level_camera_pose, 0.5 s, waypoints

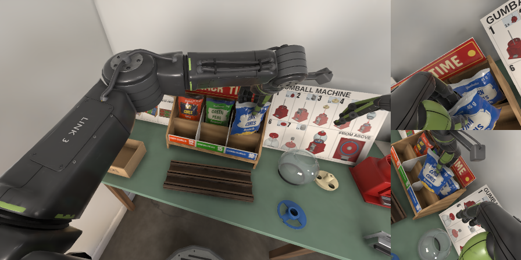R 372 245 219, -2 100 0, -31 0 95, 96, tips 15 -12 123, 21 106 124, 4 106 125, -13 107 122, -28 104 102. L 196 316 413, -1 100 5, -2 5 -100, 4, tips 17 -35 126, 22 -55 126, 4 -54 125, -12 -57 122, -28 -62 110. Base. Head 9 45. Camera 582, 0 71 70, 100 0 0
R593561305498600500469500595096t500500500i500500500m500500500r500500500l500500500 L549579353499600505498505400004t500500500i500500500m500500500r500500500l500500500 B500500500 E500500

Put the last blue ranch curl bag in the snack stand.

L551597354507599509489509401000t500494498i499503499m500502498r500499500l500499500
